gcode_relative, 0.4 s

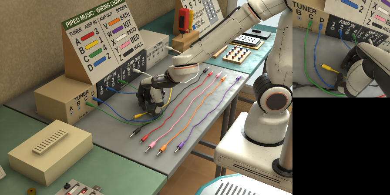R 482 160 -3, 7 17 -98, 91 -41 0, 6, tips 25 46 154, 25 87 157, 9 61 102, -14 57 93, -30 56 84. Base. Camera -146 1181 800, 45 -73 -52, -85 -53 0

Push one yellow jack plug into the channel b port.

G91 G1 X0.3 Y0.9 Z14.9 A0.0 B0.0 C0.0 S7.0
M100 (thumb) -0.4 1.1 -0.2
M100 (middle) 0.0 0.3 1.0
M100 (ring) 0.1 -0.7 1.0
